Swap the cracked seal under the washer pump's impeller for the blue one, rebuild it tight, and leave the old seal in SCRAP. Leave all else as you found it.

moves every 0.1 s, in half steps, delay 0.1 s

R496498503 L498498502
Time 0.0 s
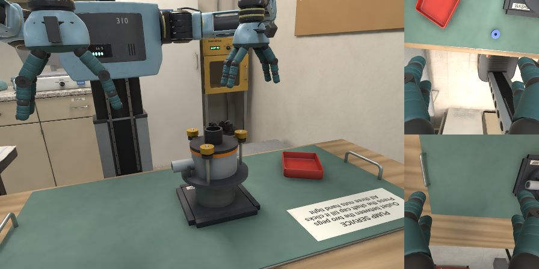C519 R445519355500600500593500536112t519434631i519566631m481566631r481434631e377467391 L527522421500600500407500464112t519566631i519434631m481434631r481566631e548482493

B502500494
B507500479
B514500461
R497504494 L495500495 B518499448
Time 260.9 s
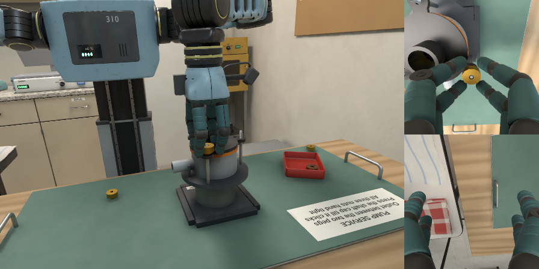C519 R382519359500600500599500517112t519434631i519566631m481566631r481434631e322469406 L498541357500600500542500409012t518514631i519486631m481486631r481514631e529479428

L500500502500364500500t500495500i500505500m500505500r500495500
L500500502500362500500e496492499
L501498504500362500500t500495500m500505500
L501498504500362500500t500495500i500505500m500505500r500495500
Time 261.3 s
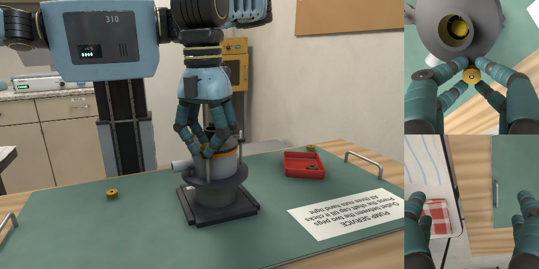C519 R382519359500600500599500517112t519434631i519566631m481566631r481434631e322469406 L498541357500600500595500470004t518510631i519490631m481489631r481511631e529478427

L500498502500362502500t500495500i500505500m500505500r500495500
L500498502500362502500t500496500m500505500r500495500
L500498502500370500500t500493497i500510495m500511495r500490495
L500500502500410500500t500479487i500530480m500531479r500470480
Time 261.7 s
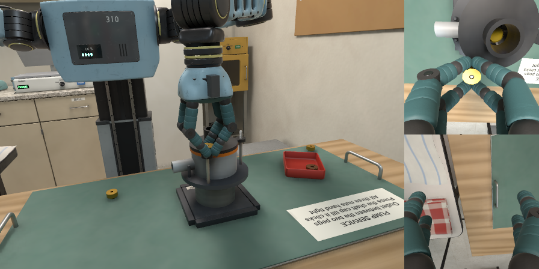C519 R382519359500600500599500517112t519434631i519566631m481566631r481434631e322469406 L498541357500600500586500551000t518507632i519493632m481493632r481507631e528478427

L498500502500462500500t500469477i500543462m500543461r500458462
L498498502498532500500t500467474i500544456m500545455r500456457
L500498502498588500500t500472480i500540465m500540464r500461466
L500498502500622500500t500475483i500537471m500537470r500464471
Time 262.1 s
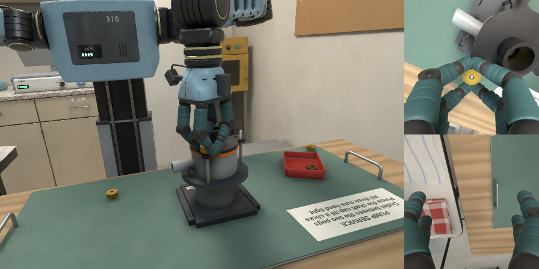C519 R383519359500600500599500517112t519434631i519566631m481566631r481434631e322469406 L498541357500600500578500563000t519504630i519495630m481496630r481503630e529478428

L500498502500634500500t500473480i500540465m500539465r500462466e495500495
L498498502500636500500t500471478i500542460m500542459r500459461
L498498502500638500500t500470477i500543457m500543456r500458458
L498498502500638500500
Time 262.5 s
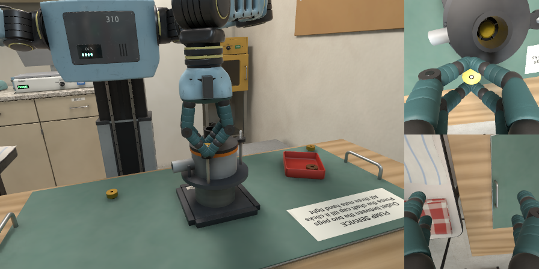C519 R382519359500600500599500517112t519434631i519566631m481566631r481434631e322469406 L498541357500600500599500488000t519503629i519495631m481496631r481504630e529478427

L500498502500638498500i500544456
L500498502500638498500t499473479
L500498502500638500500
L498498502500638500500
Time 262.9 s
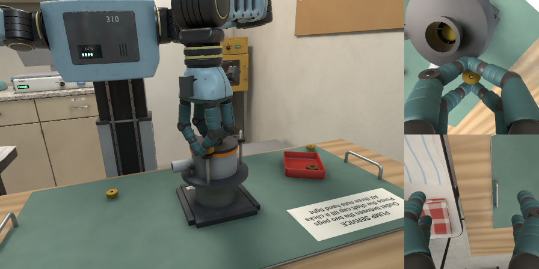C519 R382519359500600500599500517112t519434631i519566631m481566631r481434631e322469406 L498541357500600500558500419000t519500627i519494632m481496631r481504630e529479427

L498500502500638500500
L499500504498638500500i500545454e497496496
L501498504500638500500
L500498502500638500500
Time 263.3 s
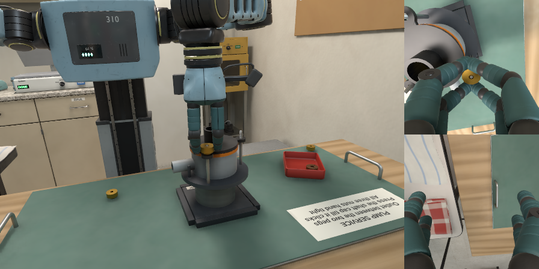C519 R383519359500600500599500517112t519434631i519566631m481566631r481434631e322469406 L498541357500600500479500402000t519500627i519493632m481496631r481504630e529479428

L500498502500638500500
L500498502500638500500
L501498504498638500500t500474480
L500498502500638500500
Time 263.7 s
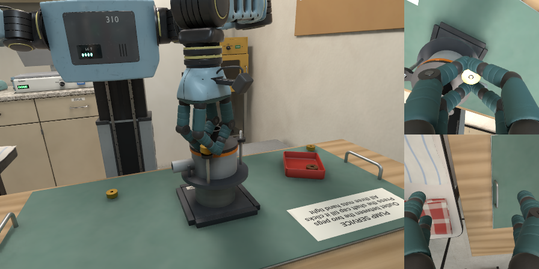C519 R382519359500600500599500517112t519434631i519566631m481566631r481434631e322469406 L498541357500600500413500450000t519500627i519493632m481496631r481504630e529480427

L500498502500638500500
L500498502500638500500
L500500502500638500500
L500500502500638500500
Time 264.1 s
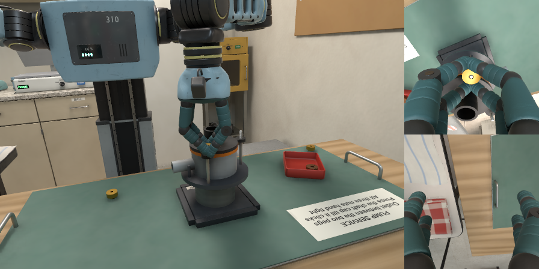C519 R382519359500600500599500517112t519434631i519566631m481566631r481434631e322469406 L498541358500600500405500531000t519500627i519493632m481496631r481504630e529481428

L500498502500638500500e498498498
L500498502500638500500
L500498502500638500500
L498498502500638500500
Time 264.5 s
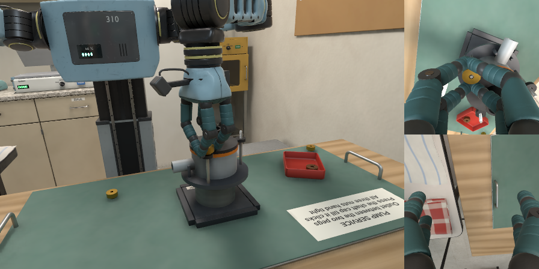C519 R383519359500600500599500517112t519434631i519566631m481566631r481434631e322469406 L498541358500600500459500591000t519500627i519493632m481496631r481504630e529481428

L498498502500630500500i500546455m500543457r500458459
L498498502500592500500t499482488i500538469m500535471r500466472
Lt499499499i500516490m500512491r500488492
Lt500513503i500496498m500493499r500507500
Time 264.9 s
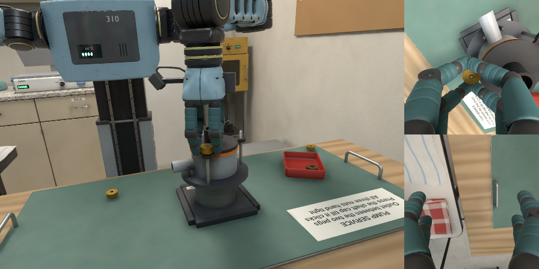C519 R383519359500600500599500517112t519434631i519566631m481566631r481434631e322469406 L498541358500600500527500596000t519500627i519492632m481495631r481505630e529482428

Lt500513504i500494499m500491501r500509501
Lm500492501
Lt500505501m500495501r500506501
hold
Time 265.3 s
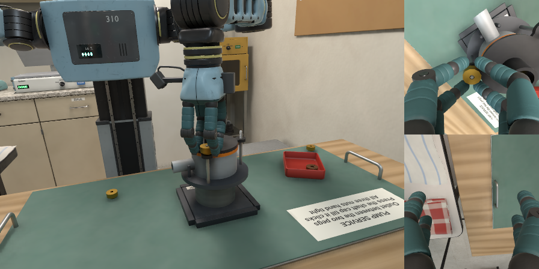C519 R382519359500600500599500517112t519434631i519566631m481566631r481434631e322469406 L497541358500600500529500596009t519513631i519487631m481487631r481512631e529482428

hold
hold
hold
L500500502500454500500
L500500502500408500500
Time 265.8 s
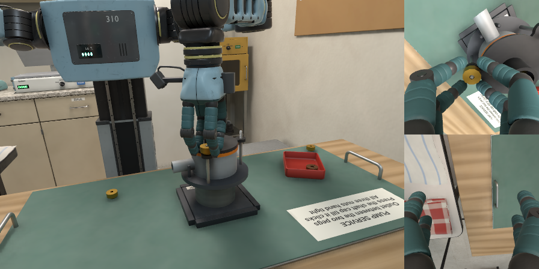C519 R382519359500600500599500517112t519434631i519566631m481566631r481434631e322469406 L498541357500600500524500597012t519514631i519486631m481486631r481514631e529482428

L500498502500374500500e495492497
L500498502500364500500
L500498502498362500500
L501500504500362500500
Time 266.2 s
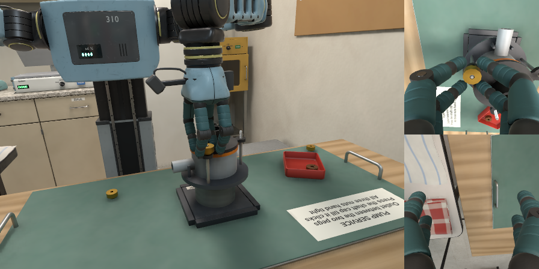C519 R382519359500600500599500517112t519434631i519566631m481566631r481434631e322469406 L498541357500600500448500585012t519514631i519486631m481486631r481514631e529481427

L501500504500362500500
L501498504500362500500
L498498502498362500500
L498498502498364500500
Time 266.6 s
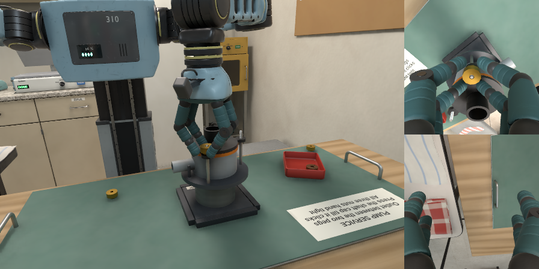C519 R382519359500600500599500517112t519434631i519566631m481566631r481434631e322469406 L498541357500600500402500518012t519514631i519486631m481486631r481514631e529481428

L498500502500364500500e495496497
L501500504500362500500
L500498502500362500500
L500496502500362500500
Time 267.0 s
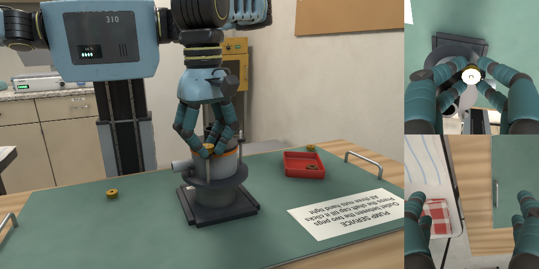C519 R382519359500600500599500517112t519434631i519566631m481566631r481434631e322469406 L498541358500600500414500448012t519514631i519486631m481486631r481514631e529480428

L500498502500362500500
L501500504500362500500
L500500502500362500500e495492497
L500498502500362500500
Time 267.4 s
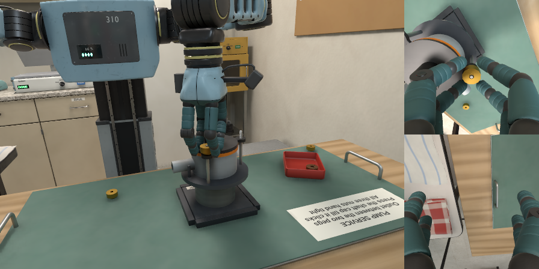C519 R382519359500600500599500517112t519434631i519566631m481566631r481434631e322469406 L498541358500600500491500400012t519514631i519486631m481486631r481514631e529480428

L498498502500362500500
L499498504500364500500
L500498502500364500500
L500498502500362500500t500496500i500505500m500505500r500495500
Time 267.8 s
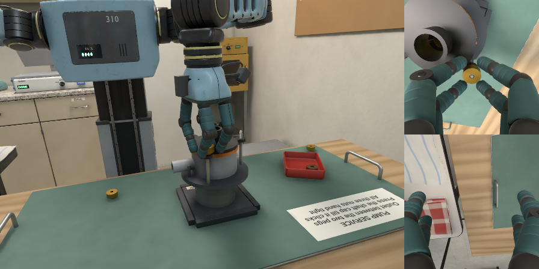C519 R382519359500600500599500517112t519434631i519566631m481566631r481434631e322469406 L498541357500600500568500426012t519514631i519486631m481486631r481514631e529479428

L500500502500362500500
L500500502500362500500t500496500i500505500m500505500r500495500
L500500502500362500500t500496500i500505500m500505500r500495500e495494497
L501498504500362500500t500496500i500505500m500505500r500495500
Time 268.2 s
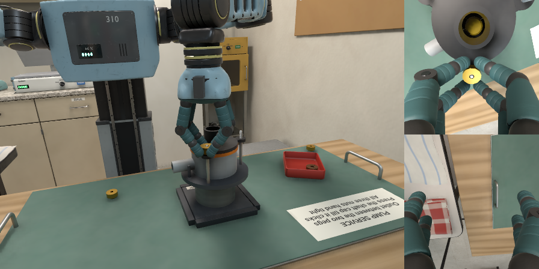C519 R382519359500600500599500517112t519434631i519566631m481566631r481434631e322469406 L498541357500600500600500501002t519510631i519492631m481491631r481509631e529478427

L501498504500362500500t500496500i500504500m500505500r500495500
L498498502500370500500t500499500i500502499m500502499r500499499
L500500502500410500500t500486493i500522488m500522488r500479488
L500498502500462500500t500474483i500538470m500538470r500463471
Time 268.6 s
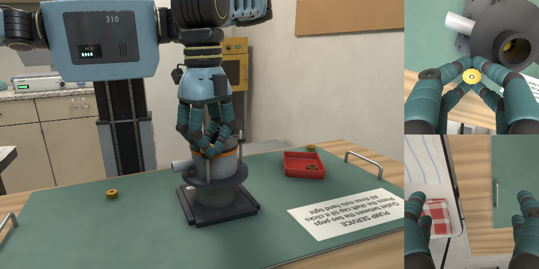C519 R382519359500600500599500517112t519434631i519566631m481566631r481434631e322469406 L498541357500600500572500569000t519507631i519495631m481494631r481506631e528478427

L501498504498532500500t500467475i500545456m500545456r500455457
L501498504500588500500t500472481i500540465m500540465r500460466
L501498504500622500500t499477486i500535473m500534473r500465474
L500498502500634500500t499475483i500538467m500538468r500462468e495500495
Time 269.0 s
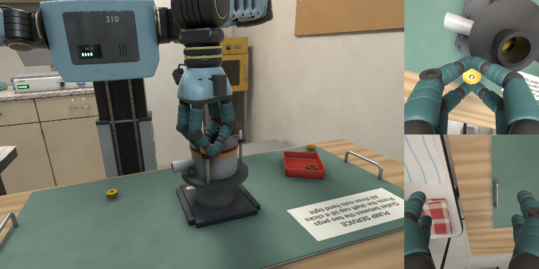C519 R382519359500600500599500517112t519434631i519566631m481566631r481434631e322469406 L498541357500600500592500539000t519503629i519496631m481497630r481504630e529478428

L498498502500636500500t499474481i500541462m500540463r500460464
L498498502500638500500t500472478i500543456m500542457r500458458
L498498502500638500500
L500498502500638500500i500544455
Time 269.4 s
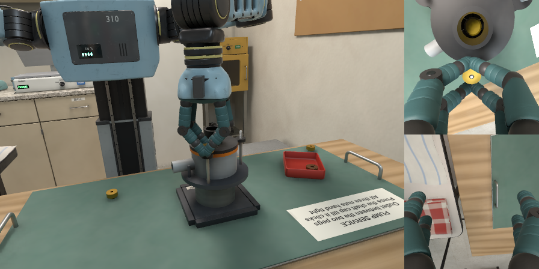C519 R382519359500600500599500517112t519434631i519566631m481566631r481434631e322469406 L498541357500600500595500468000t519503628i519495631m481497630r481504630e529478428

L500498502500638500500
L500500502500638500500
L498500502500638500500
L499500504498638500500
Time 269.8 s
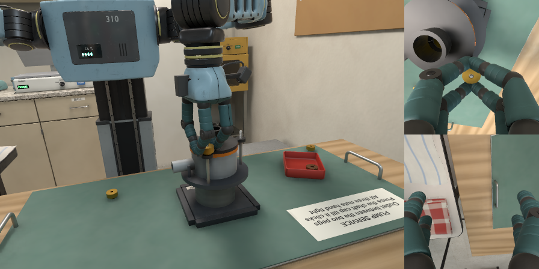C519 R382519359500600500599500517112t519434631i519566631m481566631r481434631e322469406 L498541357500600501530501405000t519502628i519495632m481496631r481504630e529480427

L501500504498638500500e497496496
L500500502498638500500
L500498502500638500500
L500498502500638500500i500545454
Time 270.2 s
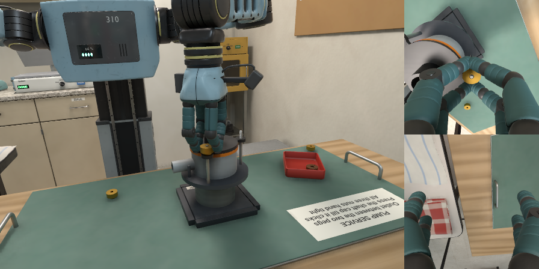C519 R382519359500600500599500517112t519434631i519566631m481566631r481434631e322469406 L498541358500600500450500414000t519502628i519495632m481496631r481504631e529479428

L500500502500638500500
L500500502500638500500
L500500502498638500500
L498498502498638500500
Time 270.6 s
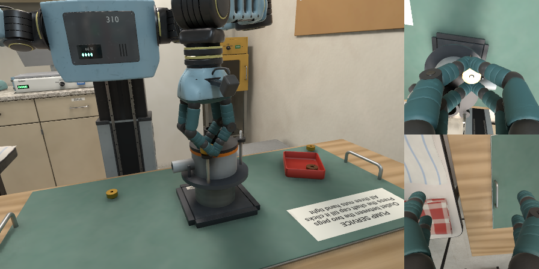C519 R382519359500600500599500517112t519434631i519566631m481566631r481434631e322469406 L498541358500600501405500469000t519502628i519495632m481496631r481504631e529480428

L500498502500638500500
L500500502500638500500
L498500502500638500500
L498500502500638500500e498496500
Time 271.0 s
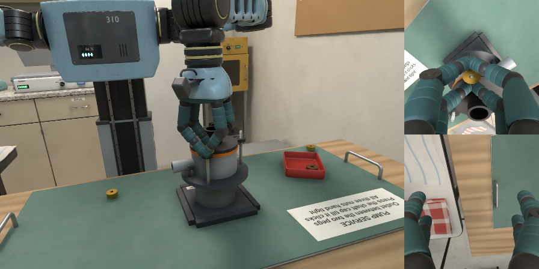C519 R382519359500600500599500517112t519434631i519566631m481566631r481434631e322469406 L498541358500600500419500559000t519502628i519495632m481496631r481504631e529481428

L500498502500638500500
L500498502500638500500
L498500502500638500500
L498500502500630500500t499473480i500545455m500543457
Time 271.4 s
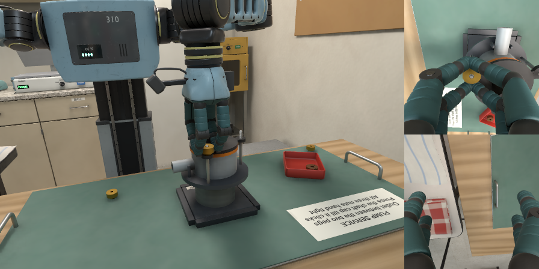C519 R382519359500600500599500517112t519434631i519566631m481566631r481434631e322469406 L498541357500600500479500598000t519502628i519495632m481496631r481505631e529481428

L498498502500590500500t499481487i500537469m500534471r500466471
L498498502500546500500t499497498i500514490m500512491r500488491
Lt499510503i500494499m500493500r500507500
Lt500511503i500492500m500491501r500509501
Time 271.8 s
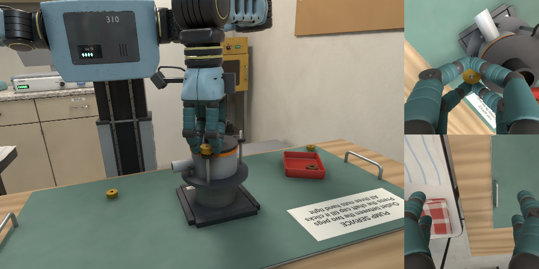C519 R383519359500600500599500517112t519434631i519566631m481566631r481434631e322469406 L498541357500600500529500596000t519505629i519493631m481494630r481506630e529481428

Lm500492501
hold
hold
hold
hold
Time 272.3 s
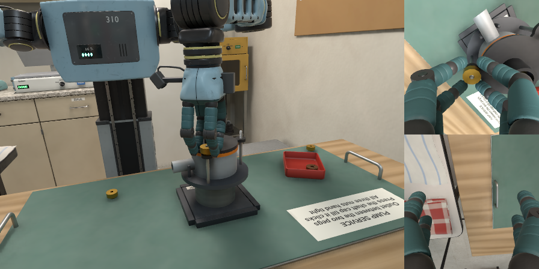C519 R382519359500600500599500517112t519434631i519566631m481566631r481434631e322469406 L497541357500600500529500596011t519514631i519487631m481486631r481514631e529481428

L500500502500454500500
L500498502500408500500
L500498502500374500500
L500498502500364500500
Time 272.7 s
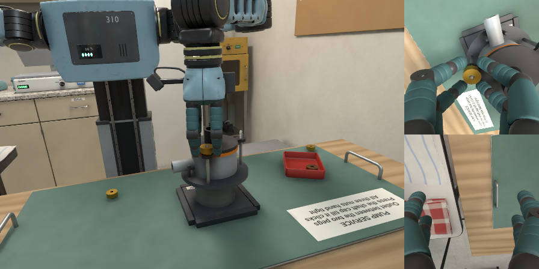C519 R382519359500600500599500517112t519434631i519566631m481566631r481434631e322469406 L498541357500600500487500599012t519514631i519486631m481486631r481514631e529482427

L501500504500362500500e498494498
L501500504498362500500
L501498504498362500500
L500498502500362500500
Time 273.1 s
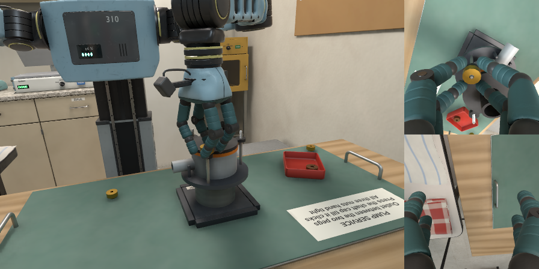C519 R382519359500600500599500517112t519434631i519566631m481566631r481434631e322469406 L498541357500600500418500557012t519514631i519486631m481486631r481514631e529481428

L500500502500362500500
L498500502500364500500
L498500502500364500500
L501498504500362500500t500495500i500506500m500505500r500495500e495494495
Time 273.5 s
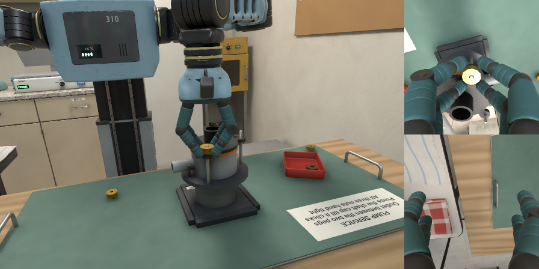C519 R382519359500600500599500517112t519434631i519566631m481566631r481434631e322469406 L498541357500600500403500477012t519514631i519486631m481486631r481514631e529481428

L501498504500362500500
L500498502500362500500t500495500i500506500m500505500r500495500
L500498502500362500500t500495500i500506500m500505500r500495500
L500500502500362500500t500495500m500505500r500495500
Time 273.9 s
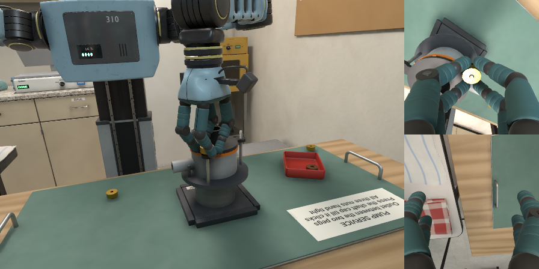C519 R382519359500600500599500517112t519434631i519566631m481566631r481434631e322469406 L498541357500600500443500418001t519509631i519492632m481491631r481509631e529480428

L498500502500362500500t500496498i500506497m500505498r500495498
L498498502500370500500t500485492i500523487m500522488r500478488e495492497
L498498502500410500500t500473482i500539469m500537471r500463471
L500498502500460500500t500467475i500545455m500544457r500456457
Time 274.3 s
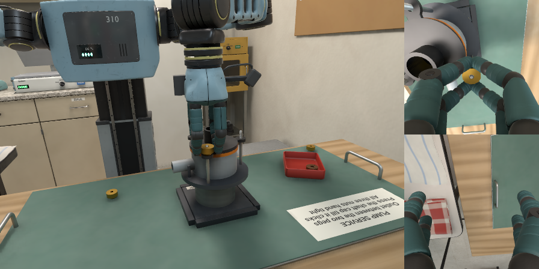C519 R383519359500600500599500517112t519434631i519566631m481566631r481434631e322469406 L498541357500600500525500403000t519505630i519496631m481495630r481505630e529479428

L498498502500532500500
L498498502500588500500t499472481i500540464m500539466r500461466
L498498502500622500500t499475484i500537469m500536471r500465471
L500498502500634500500t499475483i500540464m500538467r500463467
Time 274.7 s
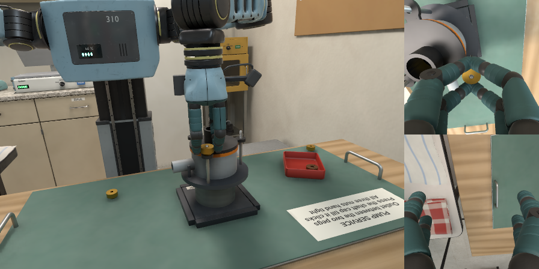C519 R383519359500600500599500517112t519434631i519566631m481566631r481434631e322469406 L498541357500600500489500401000t519503629i519496631m481496630r481503630e529479427

L500498502500638500500t500472479i500543458m500541461r500460461
L500498502498638500500t500472479i500544455m500542458r500458458
L501498504498638500500i500545454
L501498504498638500500t499474480
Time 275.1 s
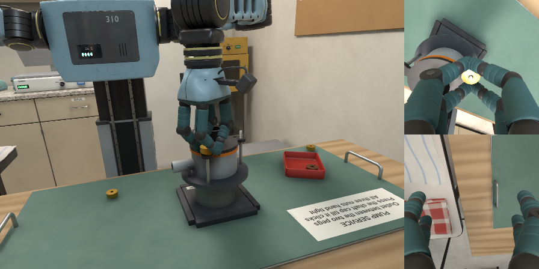C519 R382519359500600500599500517112t519434631i519566631m481566631r481434631e322469406 L498541357500600500419500441000t519500627i519495632m481496630r481504630e529481428

L501500504500638500500e495498495
L500500502500638500500
L500500502500638500500i500546453r500457457
L500498502500638500500t500474480
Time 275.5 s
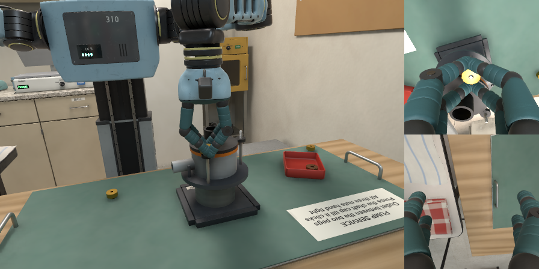C519 R382519359500600500599500517112t519434631i519566631m481566631r481434631e322469406 L497541357500600500401500510000t519500627i519494632m481496630r481504631e529480427

L500498502500638500500
L500500502500638500500i500547452
L500500502500638500500
L500498502500638500500
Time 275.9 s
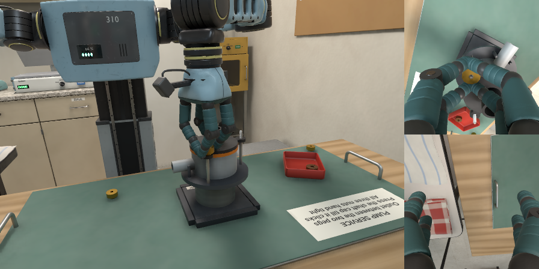C519 R382519359500600500599500517112t519434631i519566631m481566631r481434631e322469406 L498541358500600500450500586000t519500627i519494633m481496630r481504631e529481428

L500498502500638500500
L500498502500630500500i500546454m500542459r500458458e498500498
L500498502500592500500t500482488i500538467m500534472r500466471
Lt500499499i500515489m500512492r500488492
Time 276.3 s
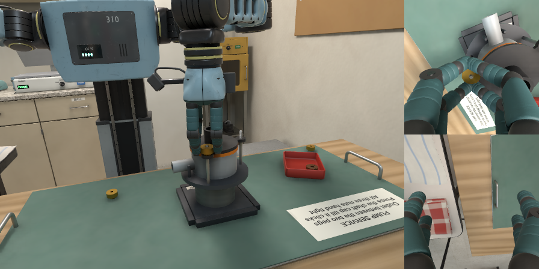C519 R383519359500600500599500517112t519434631i519566631m481566631r481434631e322469406 L498541358500600500523500597000t519500627i519493633m481496630r481505631e529482428

Lt499512504i500495498m500493501r500507500
Lt499513504i500493499m500490501r500509501
hold
L498500502t500505501
